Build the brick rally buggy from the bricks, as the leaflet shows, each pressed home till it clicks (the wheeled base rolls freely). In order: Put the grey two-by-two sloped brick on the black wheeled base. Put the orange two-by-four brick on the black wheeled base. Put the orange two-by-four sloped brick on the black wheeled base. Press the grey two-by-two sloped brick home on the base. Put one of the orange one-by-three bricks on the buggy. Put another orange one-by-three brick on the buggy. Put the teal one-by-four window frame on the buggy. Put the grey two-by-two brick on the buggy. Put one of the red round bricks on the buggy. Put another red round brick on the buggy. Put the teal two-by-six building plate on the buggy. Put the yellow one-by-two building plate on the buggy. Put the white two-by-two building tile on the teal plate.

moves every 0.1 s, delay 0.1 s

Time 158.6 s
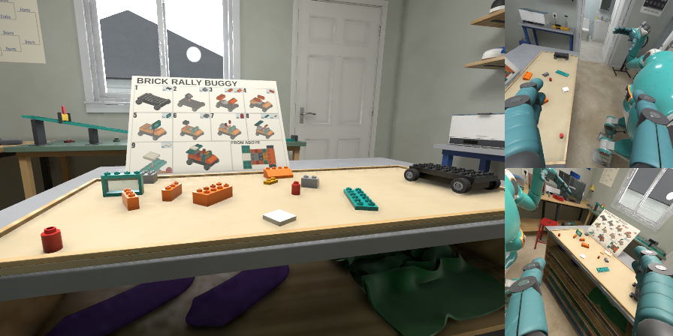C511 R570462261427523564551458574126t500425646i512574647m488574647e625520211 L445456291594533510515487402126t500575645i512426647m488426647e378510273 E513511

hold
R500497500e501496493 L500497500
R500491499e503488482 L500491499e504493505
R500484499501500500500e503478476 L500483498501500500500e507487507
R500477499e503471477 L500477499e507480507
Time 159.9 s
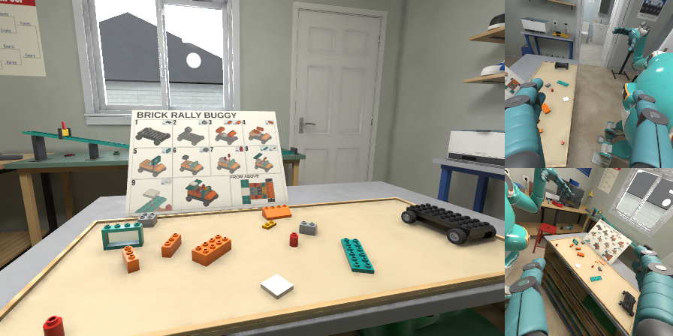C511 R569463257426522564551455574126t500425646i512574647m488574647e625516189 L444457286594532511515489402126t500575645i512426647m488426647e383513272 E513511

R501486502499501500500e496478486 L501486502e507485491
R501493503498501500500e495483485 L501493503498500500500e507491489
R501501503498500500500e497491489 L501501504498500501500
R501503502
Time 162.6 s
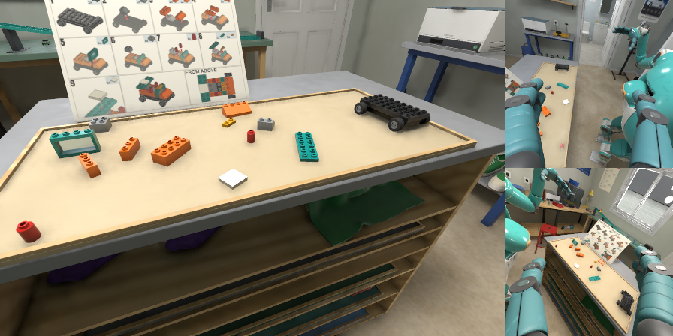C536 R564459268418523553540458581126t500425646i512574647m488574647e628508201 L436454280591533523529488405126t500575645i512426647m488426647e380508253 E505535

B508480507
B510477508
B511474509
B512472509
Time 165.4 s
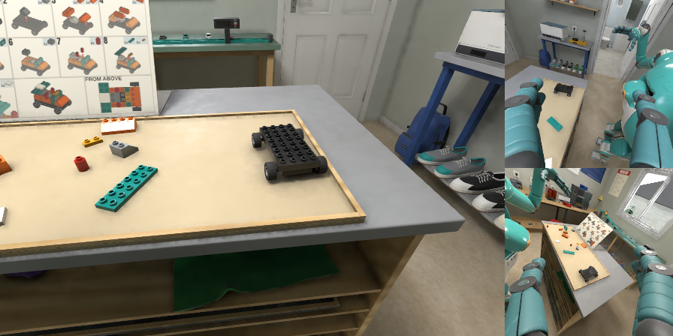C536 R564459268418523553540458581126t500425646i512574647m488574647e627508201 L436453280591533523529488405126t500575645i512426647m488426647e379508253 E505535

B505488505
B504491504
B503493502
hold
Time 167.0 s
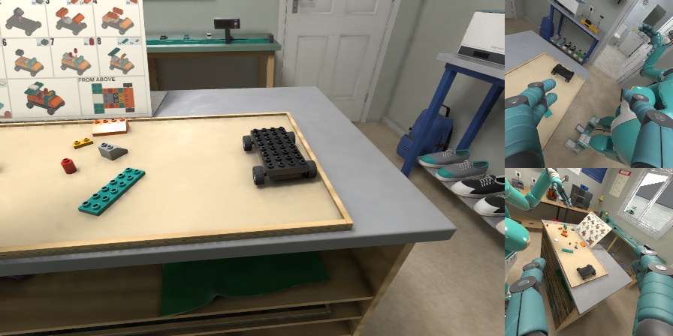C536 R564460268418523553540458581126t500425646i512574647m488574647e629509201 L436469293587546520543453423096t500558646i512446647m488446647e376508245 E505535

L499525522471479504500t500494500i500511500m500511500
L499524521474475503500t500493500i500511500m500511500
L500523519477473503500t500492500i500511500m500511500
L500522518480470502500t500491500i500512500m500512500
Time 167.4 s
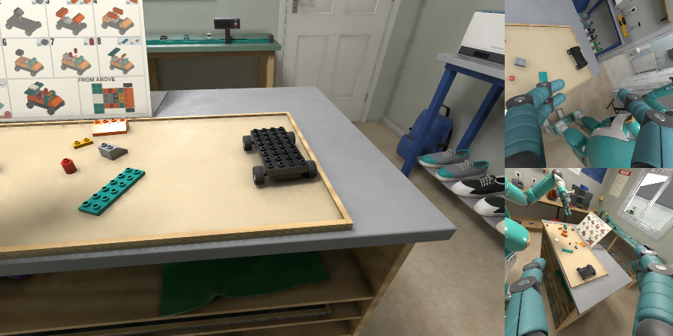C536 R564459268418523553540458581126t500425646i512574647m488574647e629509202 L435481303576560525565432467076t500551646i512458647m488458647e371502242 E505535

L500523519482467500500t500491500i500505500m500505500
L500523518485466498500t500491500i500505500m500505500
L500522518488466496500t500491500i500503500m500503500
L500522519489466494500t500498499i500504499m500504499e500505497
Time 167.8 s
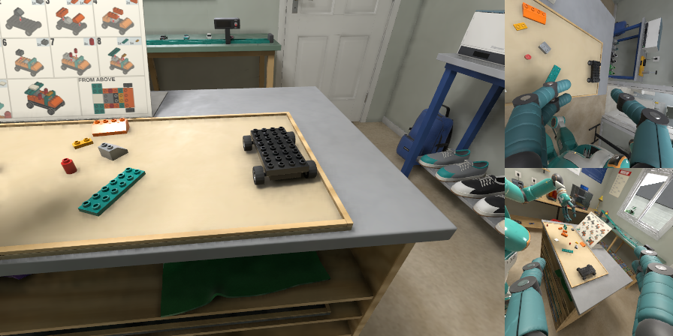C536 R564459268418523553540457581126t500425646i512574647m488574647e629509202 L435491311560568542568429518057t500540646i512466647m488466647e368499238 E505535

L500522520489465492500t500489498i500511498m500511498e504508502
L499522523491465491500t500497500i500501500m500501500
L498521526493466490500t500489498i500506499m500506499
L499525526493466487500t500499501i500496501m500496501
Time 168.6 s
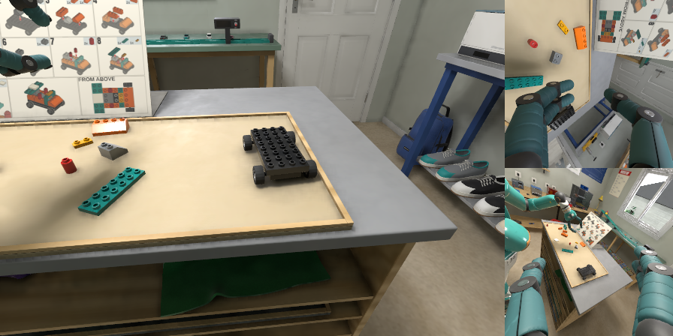C536 R564459268418523553540458581126t500425646i512574647m488574647e629508202 L433512331524570567490433573045t500532646i512470647m488470647e376509244 E505535

L503522509484469488500i500499500m500499500
L503521511480471490500e522498533
L502520513476473492500e511477538
L501518514474475495500e506462540
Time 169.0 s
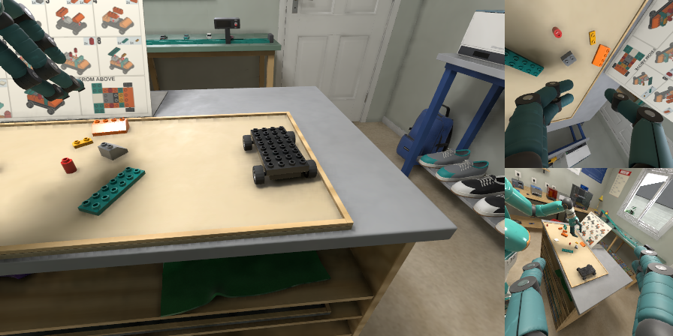C536 R564459268418523553540458581126t500425646i512574647m488574647e629508202 L434522335508584554447457574046t500532646i512469647m488469647e386513255 E505535

L501517514472476497500e509457541
L501518512471477500500e517460540
L500519511471480502500e525466538
L500518509473484503500e529472533
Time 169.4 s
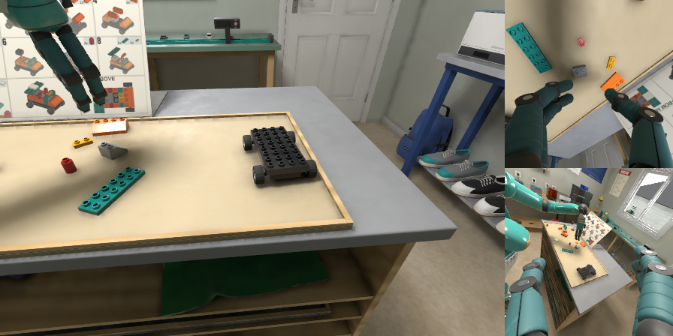C536 R564459268418523553540458581126t500425646i512574647m488574647e629508202 L434531340497599510419491558046t500532646i512469647m488469647e394493276 E505535

L500520507477488503500e530478527
L500521504486493502500e520487516
L500520502494498501500e509495506
L499514500498500500500e502500501
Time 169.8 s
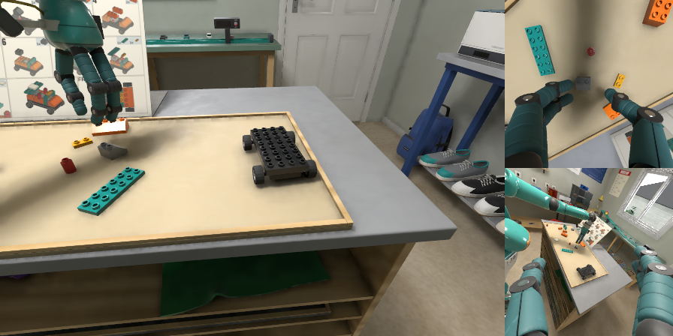C536 R564459268418523553540457581126t500425646i512574647m488574647e629508202 L434538342494599487413501549046t500532646i512469647m488469647e402487284 E505535

L500506501
L500502501
hold
hold
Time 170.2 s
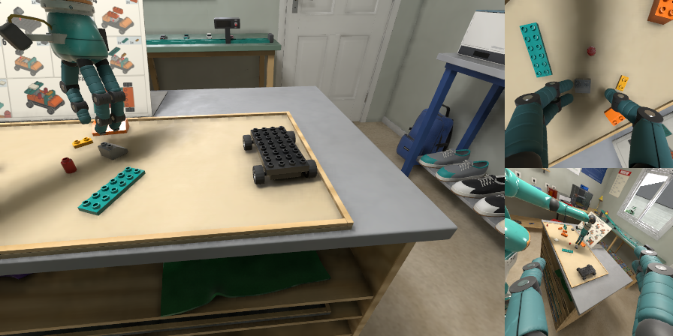C536 R564459268418523553540457581126t500425646i512574647m488574647e629508202 L434541342494599486413502549046t500532646i512469647m488469647e403487284 E505535

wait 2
L503504498
L506508496500499500500
L506511496
L504511498
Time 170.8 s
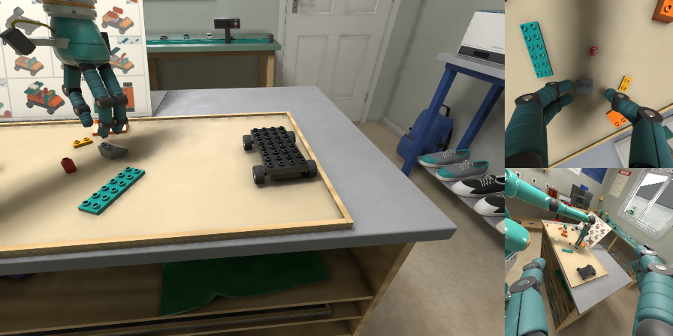C536 R564459268418523553540457581126t500425646i512574647m488574647e629508202 L435543341494599486413502549046t500532646i512469647m488469647e403488284 E505535

L502508499
L501505499
L501502500
hold
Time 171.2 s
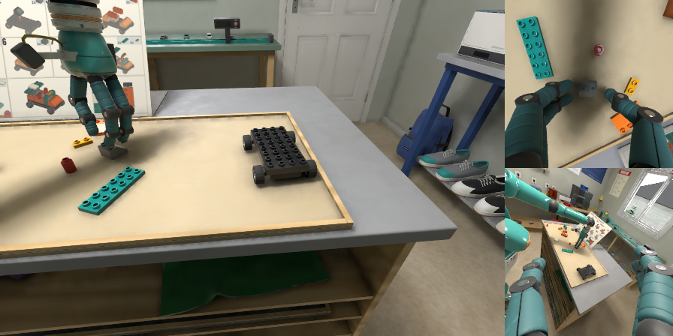C536 R564459268418523553540457581126t500425646i512574647m488574647e629508202 L436546341494599486413502548046t500532646i512469647m488469647e404490284 E505535

hold
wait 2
L500505500
L501509500501500499500
L501511500
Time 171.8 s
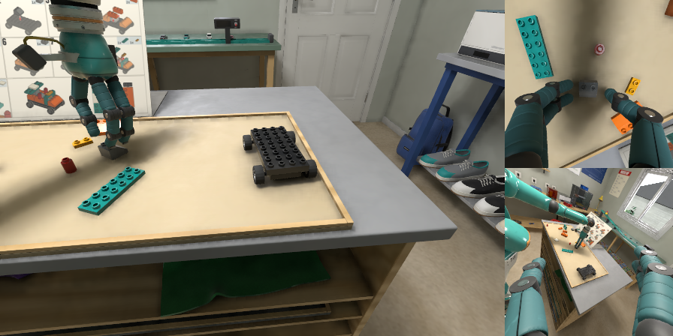C536 R564459268418523553540457581126t500425646i512574647m488574647e629508202 L436547341494599486413502548046t500532646i512469647m488469647e404490284 E505535

L500510500
L500508499
L500505500
L500502500
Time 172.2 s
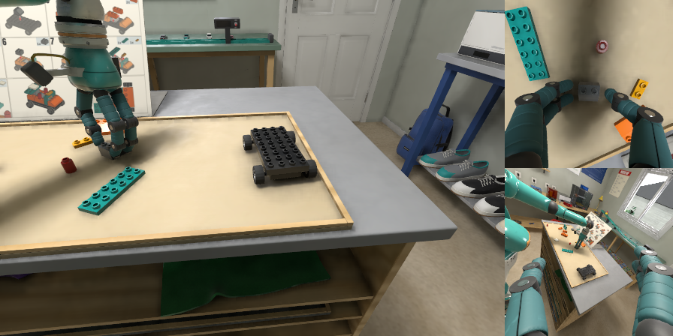C536 R564459268418523553540458581126t500425646i512574647m488574647e629508202 L437552341495599487413502548046t500532646i512469647m488469647e404492283 E505535

hold
Lt500496500i500504500m500504500
Lt500495500i500505500m500505500
Lt500495500i500505500m500505500
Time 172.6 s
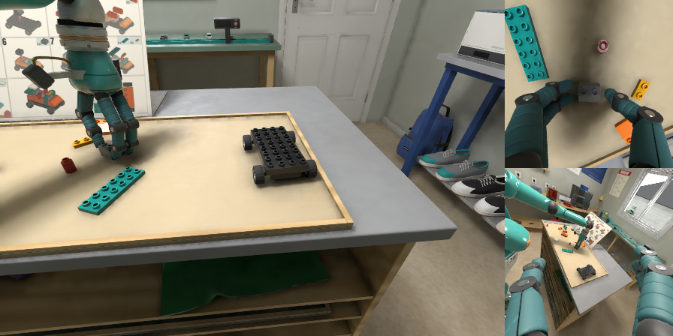C536 R564459268418523553540457581126t500425646i512574647m488574647e629508202 L437552341495599487413502548045t500532646i512470647m488470647e404493283 E505535

Lt500495500i500505500m500505500
Lt500495500i500505500m500505500
Lt500495500i500505500m500505500
Lt500495500i500505500m500505500
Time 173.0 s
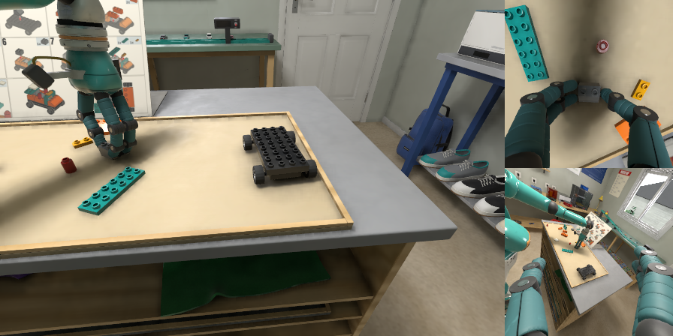C536 R564459268418523553540457581126t500425646i512574647m488574647e629508202 L437552341495599487413502548032t500525646i512476647m488476647e404493283 E505535

Lt500499500i500501500m500501500
Lt500489496i500508497m500508497
Lt500479491i500516494m500516494
Lt500472487i500522492m500522492
Li500521492m500521492
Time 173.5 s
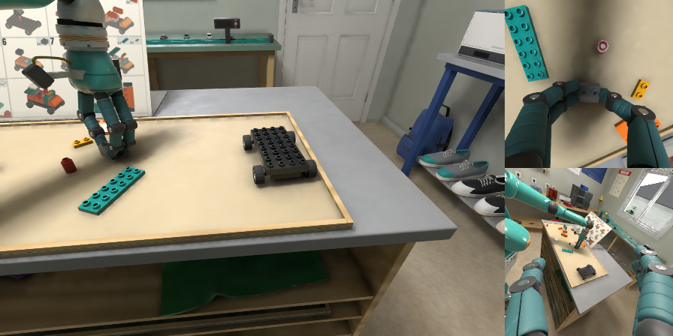C536 R564459268418523553540458581126t500425646i512574647m488574647e629508202 L437552341495599487413502548026t500522645i512479646m488479646e404493283 E505535

hold
Li500521492m500521492
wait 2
L500497500
L500493500
L501484500503501500500
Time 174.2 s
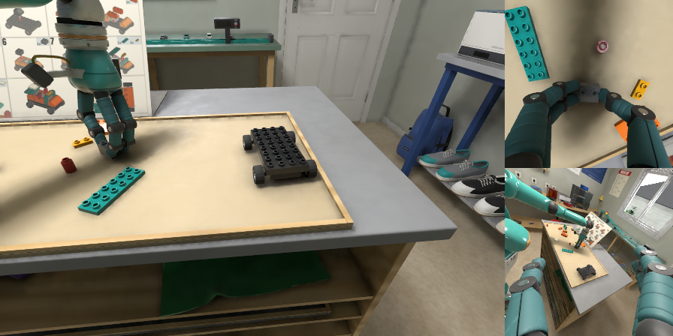C536 R564459268418523553540457581126t500425646i512574647m488574647e629508202 L436551341495599487413502548025t500521645i512479646m488479646e404492283 E505535

L504479499507502499500
L507481498512506499500
L510486498516511499500
L513489498517514500500
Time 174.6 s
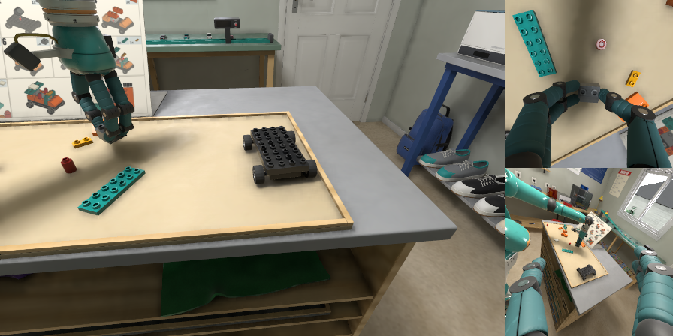C536 R564459268418523553540457581126t500425646i512574647m488574647e629508202 L439543341495600501416495554025t500521645i512479646m488479646e399490281 E505535

L515491498517516501500
L518493498517519501500
L520495498517521502500
L522496498517522504500
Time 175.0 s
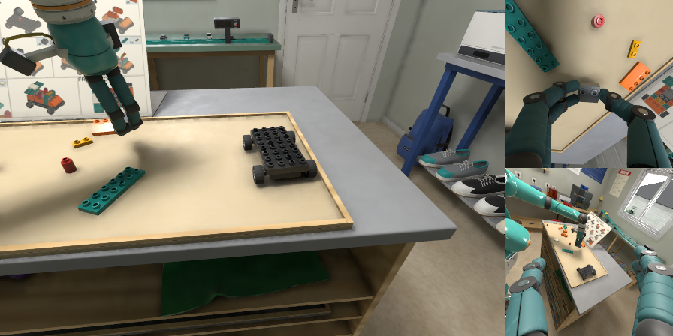C536 R564459268418523553540458581126t500425646i512574647m488574647e629508202 L447540340498595531436475573025t500521645i512479646m488479646e391490275 E505535

L524497498516523505500
L528497498515526507500
L531497498514528509500
L534497499512529511500
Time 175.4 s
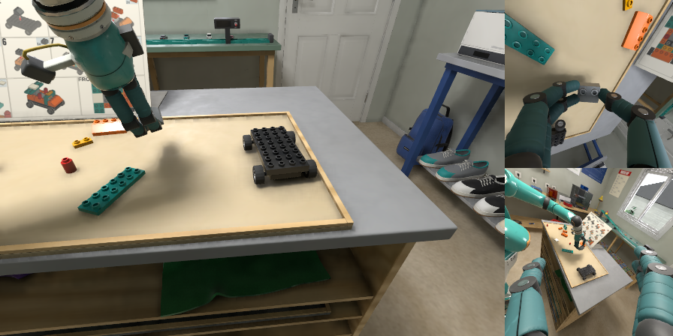C536 R564459268418523553540458581126t500425646i512574647m488574647e629508202 L457538340503587549466454582025t500521645i512479646m488479646e391491275 E505535

L537498499510530513500
L538498499507531514500
L539499500504531516500
L538499500501530517500
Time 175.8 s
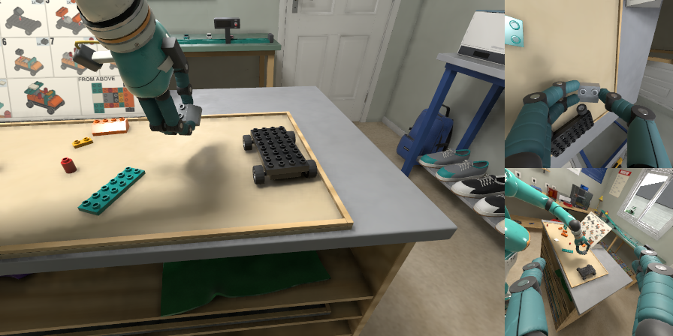C536 R564459268418523553540457581126t500425646i512574647m488574647e629508202 L473537340511581557515442580025t500521645i512479646m488479646e397491279 E505535

L537499499498530518500
L535500500496529519500
L534500500494529519500
L531500500491528518500
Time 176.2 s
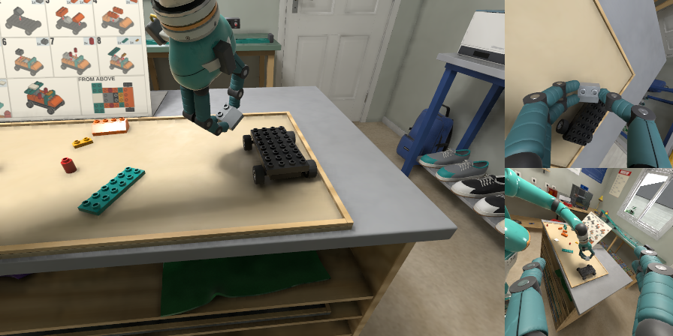C536 R564459268418523553540457581126t500425646i512574647m488574647e629508202 L490538340512587548562456564025t500521645i512479646m488479646e410485288 E505535

L528500501489526517500
L526501501489525516500
L524501501488524515500
L518502500488519513500
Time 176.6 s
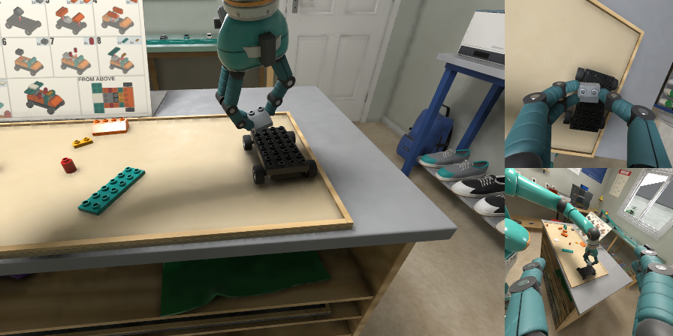C536 R564459268418523553540457581126t500425646i512574647m488574647e629508202 L503538340503596527593487535025t500521645i512479646m488479646e433477295 E505535

L514502500489515510500
L509503501492510507500
L505503501494505505500
L502503500
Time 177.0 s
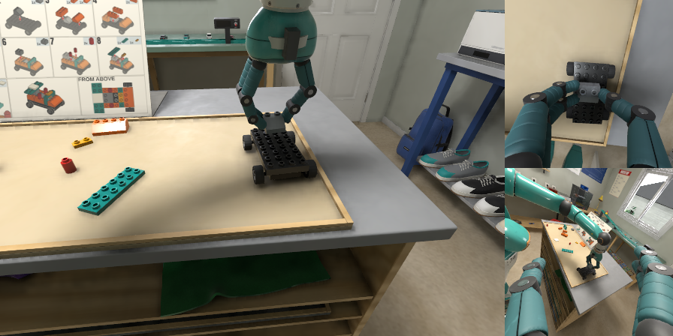C536 R564459268418523553540457581126t500425646i512574647m488574647e629508202 L507539340496599515598501521025t500521645i512479646m488479646e444475295 E505535

L501502500
hold
L500501500
hold
hold
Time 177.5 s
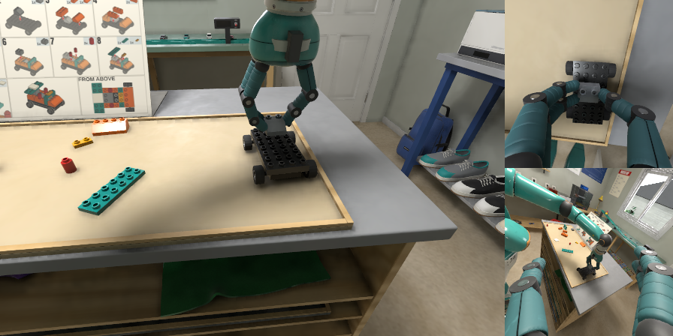C536 R564459268418523553540457581126t500425646i512574647m488574647e629508202 L507540340495599513598502521025t500521645i512479646m488479646e446476295 E505535

hold
L501503501500500501500
L501506502499499502500
L501507501
L501507500500500500500
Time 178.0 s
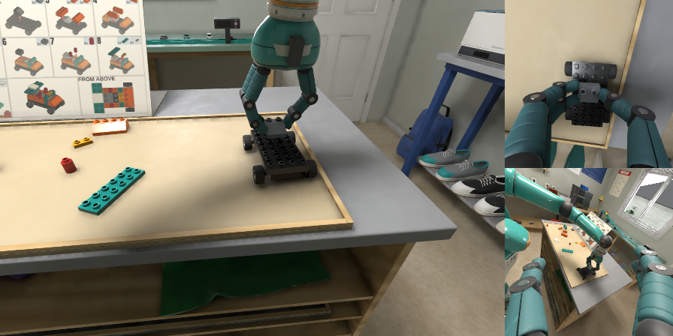C536 R564459268418523553540458581126t500425646i512574647m488574647e629508202 L507541341493599512598504521025t500521645i512479646m488479646e448476295 E505535

hold
hold
hold
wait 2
L499502500
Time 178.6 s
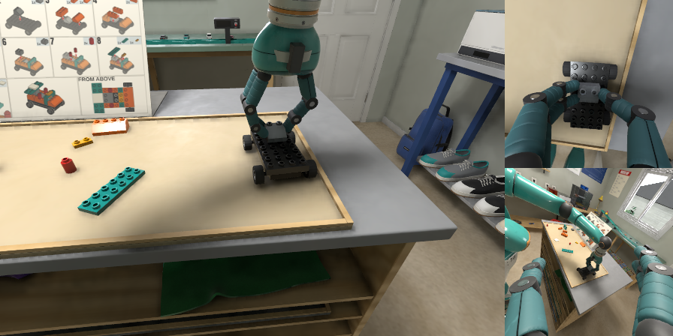C536 R564459268418523553540457581126t500425646i512574647m488574647e629508202 L508543340493599513598504521025t500521645i512479646m488479646e448477295 E505535

L499503500
hold
L501501500
L500501499
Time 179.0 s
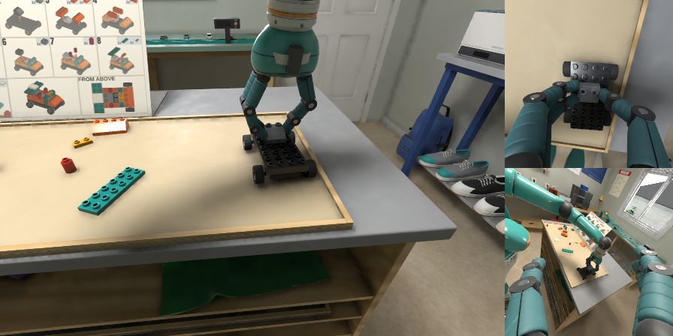C536 R564459268418523553540457581126t500425646i512574647m488574647e629508202 L507544341493599513598504521025t500521645i512479646m488479646e448477295 E505535

L499501499
hold
L499502501
hold
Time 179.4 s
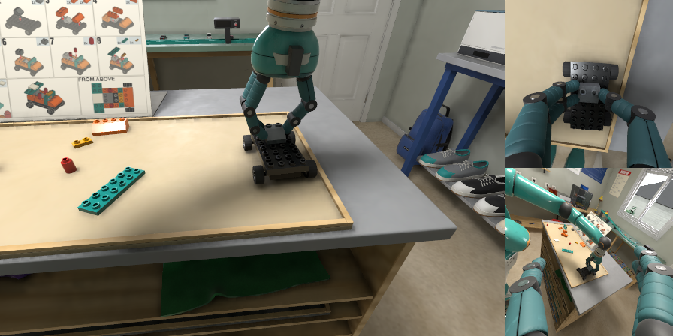C536 R564459268418523553540457581126t500425646i512574647m488574647e629508202 L507544340494599513598504521025t500521645i512479646m488479646e448477295 E505535

L500502500
hold
hold
hold
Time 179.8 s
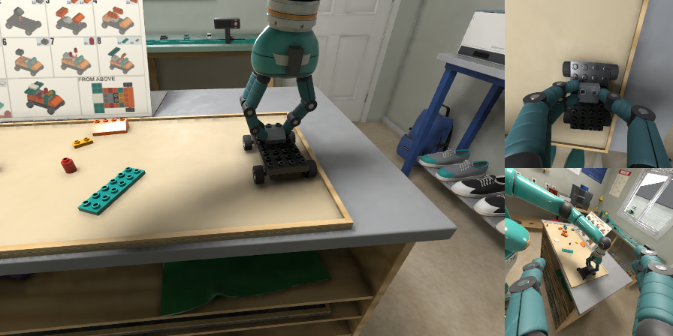C536 R564459268418523553540458581126t500425646i512574647m488574647e629508202 L507544341494599513598504521025t500521645i512479646m488479646e448478295 E505535

L500503500
L500506500
L500508499
L500509499t500475489i500522491m500522491
L499509500
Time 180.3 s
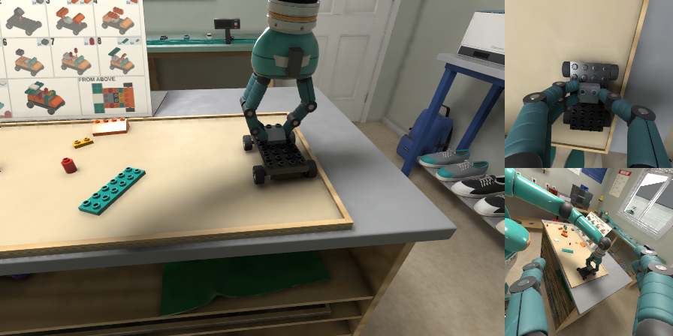C536 R564459268418523553540457581126t500425646i512574647m488574647e629509202 L508544341494599513598504521025t500521645i512479646m488479646e449478295 E505535

L499510500
L499510500500500500500
L500511500t500474488i500521492m500521493
hold
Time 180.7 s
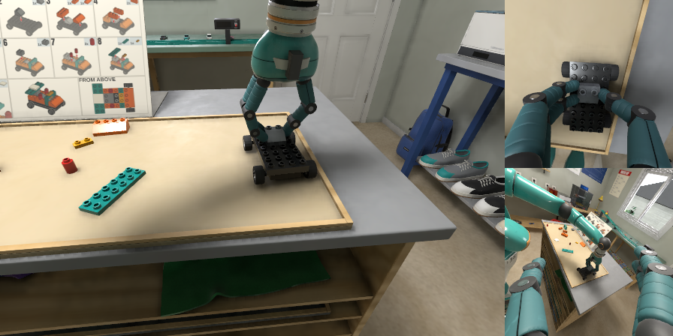C535 R564459268418523553540457581126t500425646i512574647m488574647e629509202 L508545341494599513598503521025t500521644i512479646m488479646e448478295 E505535

hold
L499511499
hold
L499512500
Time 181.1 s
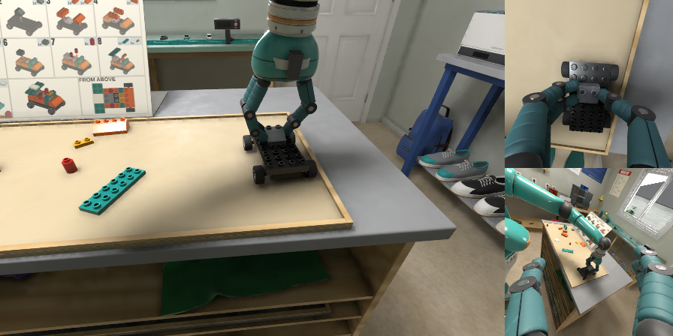C535 R564459268418523553540458581126t500425646i512574647m488574647e629509202 L508545341494599513598503521025t500521644i512478646m488479645e449478295 E505535

L499513500
hold
L499514499
hold
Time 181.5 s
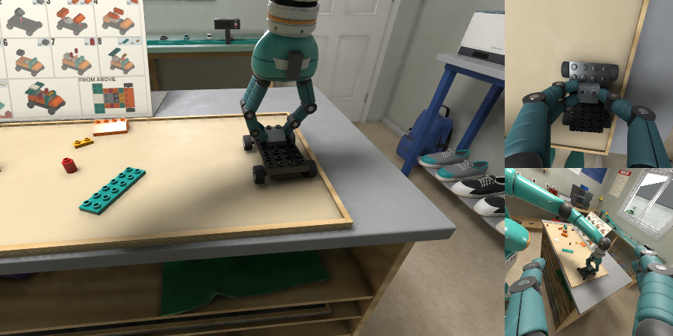C535 R564459268418523553540457581126t500425646i512574647m488574647e629509202 L508545341494599514598503521025t500521644i512478646m488479645e449478295 E505535

hold
L499515500
hold
hold
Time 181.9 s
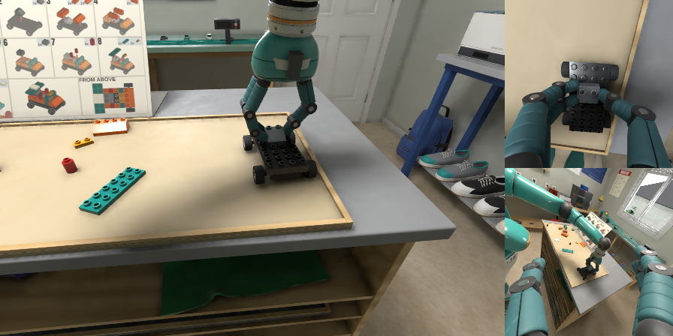C535 R564459268418523553540457581126t500425646i512574647m488574647e629509202 L508545341494599514598503521025t500520644i512478646m488478645e449478295 E505535

L499508499
L499502499t500481493i500517495m500516496
L499500500t500493498i500506499m500506499
Lt500501500i500499500m500499500
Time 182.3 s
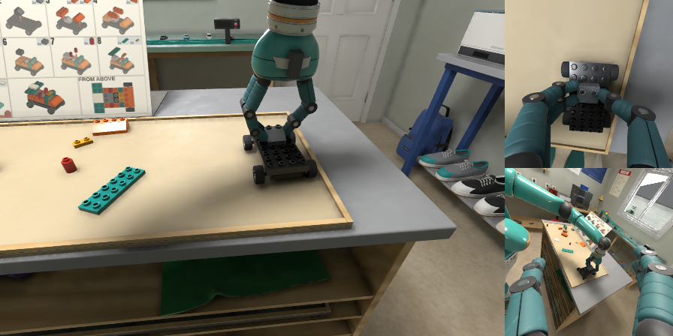C536 R564459268418523553540458581126t500425646i512574647m488574647e629508202 L508544340494599513598504521025t500521644i512478646m488478646e448478295 E505535

Lt500502500i500498500m500498500
Lt500502500i500497500m500497500
Li500497500m500497500
Lt500501500
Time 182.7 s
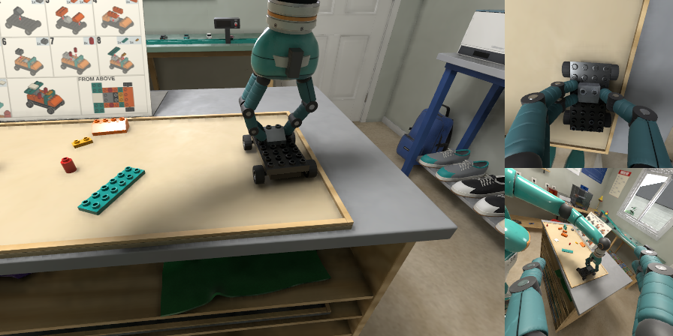C536 R564459268418523553540457581126t500425646i512574647m488574647e629508202 L507544340494599513598504521031t500524645i512476647m488476646e448478295 E505535

Lt500501499m500499500
hold
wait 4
L500502500
L500503500
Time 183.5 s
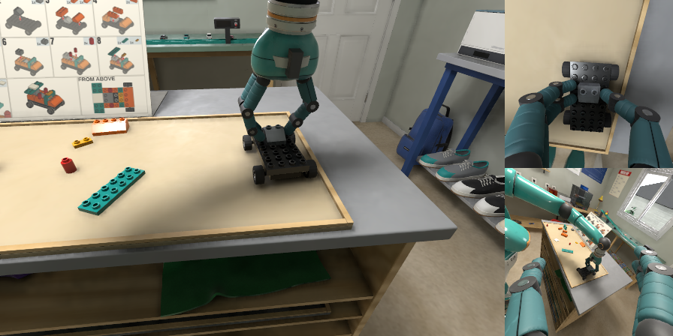C536 R564459268418523553540457581126t500425646i512574647m488574647e629508202 L507544340494599513598504521034t500525644i512474647m488474646e448478295 E505535

hold
hold
L498494499501500499500
L494487499504500498500
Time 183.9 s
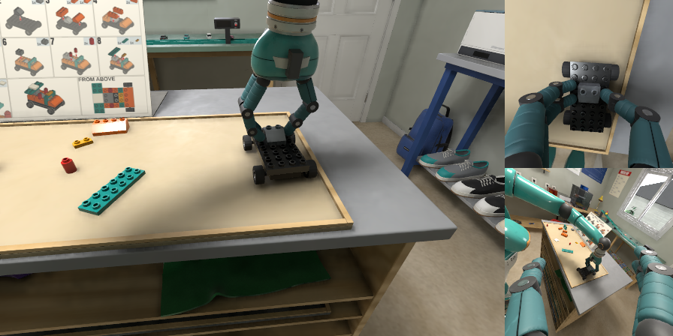C536 R564459268418523553540457581126t500425646i512574647m488574647e629508202 L507545340493599513598504521034t500525644i512474647m488474646e448478295 E505535

L486485499511499495500t500501501
L479490496517497492500i500499500
L472493494520496490500t500507501i500494500m500494500
L463494493523496489500t500515501i500486500m500486501
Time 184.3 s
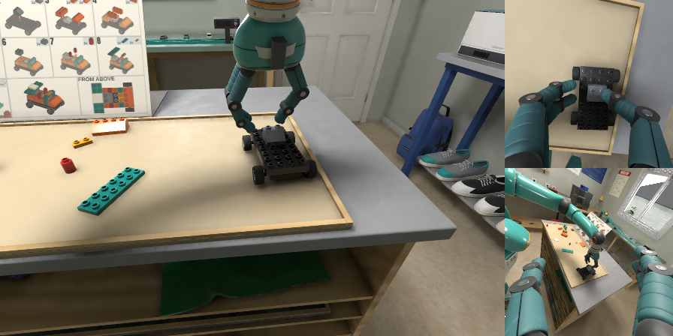C536 R564459268418523553540457581126t500425646i512574647m488574647e629508202 L502539340499596528597494523035t500526645i512474647m488474646e434476295 E505535

L453496491525494489500t500521501i500481500m500480501
L446498489522493491500t500516500m500484500
L444498490518492495500
L441499491512490499500i500496500
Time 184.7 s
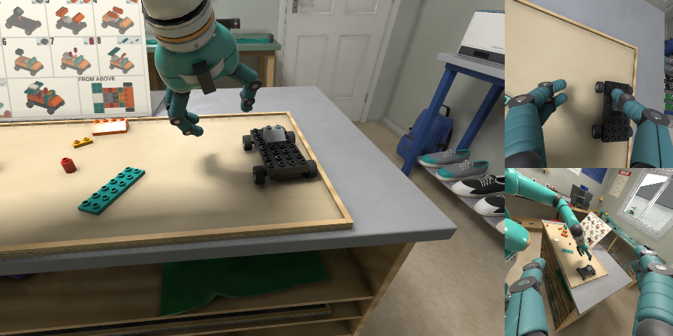C536 R564459268418523553540457581126t500425646i512574647m488574647e629508202 L483537337508580560593472525071t500545646i512457647m488457647e406478288 E505535

L440499493506489501500
L440500498502489502500
L439501501500489503500e469485476
L440501502499489504500e473483477
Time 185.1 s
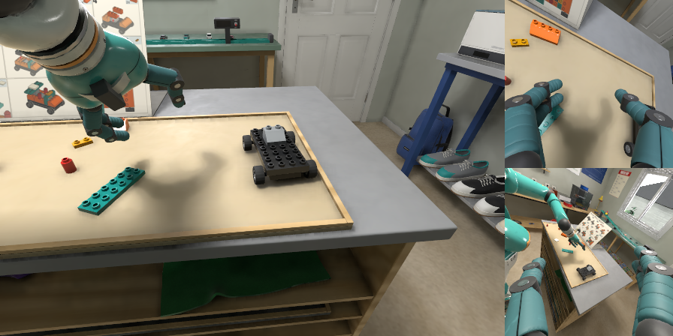C536 R564459268418523553540457581126t500425646i512574647m488574647e629508202 L456536334498572569588468535077t500548645i512453647m488453646e387477276 E505535

L440501502498489504500e475484476
L439502498497489504500e476484474
L440502492496489503500e477482473
L442502484492489501500e480478472
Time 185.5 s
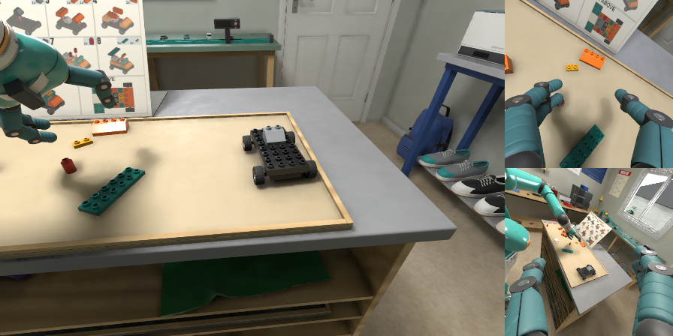C536 R564459268418523553540457581126t500425646i512574647m488574647e629509202 L429537334483573566583474550077t500548645i512453647m488453646e376469265 E505535

L445503480486489500500
L447503485480489498500
L449506492477489495500
L458507497477491493500
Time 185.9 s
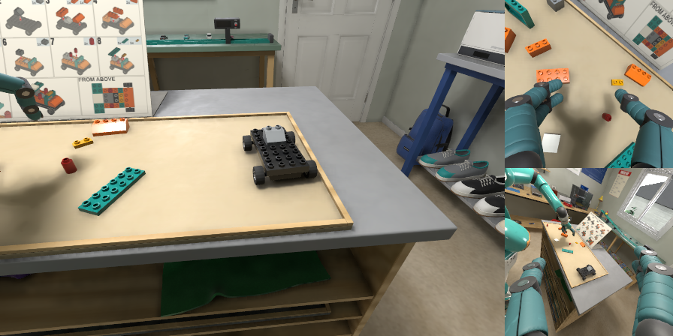C536 R564459268418523553540457581126t500425646i512574647m488574647e629509202 L404538326474584547573485567078t500548645i512453647m488453646e368460254 E505535

L469509499479493492500
L481512499485496494500
L491514499491498497500
L496511499496499499500
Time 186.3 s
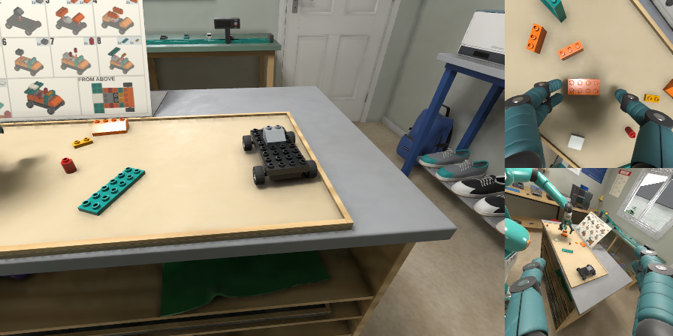C536 R564459268418523553540457581126t500425646i512574647m488574647e629509202 L390542324480596519564498577078t500548645i512453647m488453646e368458253 E505535

L499506499
hold
hold
hold
